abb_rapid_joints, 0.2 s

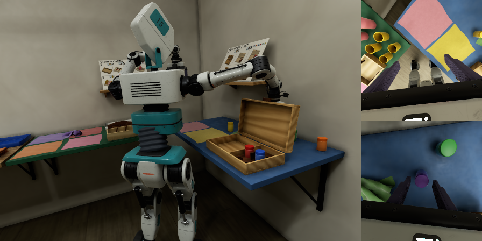R joints 33 106 -58 85 -73 68 -134, 277 -658 880, 0 1 -100, -92 -39 0, 62. L joints 128 4 -100 69 -52 98 -116, 441 -17 1163, 0 0 -100, 0 -100 0, 128. Torso joints 356. Base. Camera -935 -434 1234, 93 28 -23, 27 -96 -8
T_ROB_R: MoveAbsJ [32.8,106.2,-57.8,84.6,-72.7,68.4,-133.7], vmax, fine, tool0;
T_ROB_R: g_MoveTo 61.8;
T_ROB_L: MoveAbsJ [128.1,3.7,-100.2,68.5,-52.0,97.6,-116.0], vmax, fine, tool0;
T_ROB_L: g_MoveTo 128.0;
Set_torso [355.8];
Set_base [0.0,0.0,0.0];

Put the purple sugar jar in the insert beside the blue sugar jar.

T_ROB_R: MoveAbsJ [32.2,105.1,-59.3,84.3,-73.0,66.0,-133.6], vmax, fine, tool0;
T_ROB_R: g_MoveTo 58.9;
